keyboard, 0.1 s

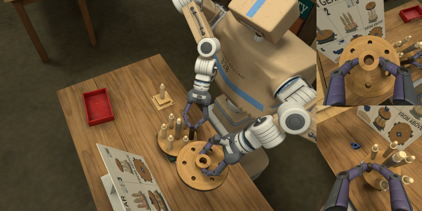R 120 890 540, -17 77 -62, -96 0 27, 8, tips 0 -11 146, 0 13 146. L 131 790 344, -61 79 0, -1 0 100, 41, tips 0 29 145, 0 -29 146. Base. Camera 1044, -2 81 58, 100 2 0

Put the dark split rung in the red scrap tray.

R> r6 x8 L> x15
